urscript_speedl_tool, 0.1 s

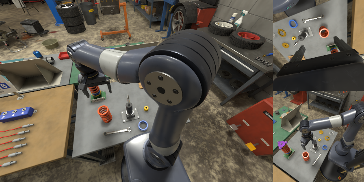R -193 416 317, 0 100 -3, -96 -1 -27, 102. Base. Head -16 52. Camera 801, 0 78 62, 100 0 0

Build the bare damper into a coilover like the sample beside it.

speedl(in_tool([0.038, -0.206, 0.100, 0.01, 0.21, -0.02]), a=5)
rq_move(19)
set_base([0.000, 0.000, 0.00])
set_head([0.00, 0.00])
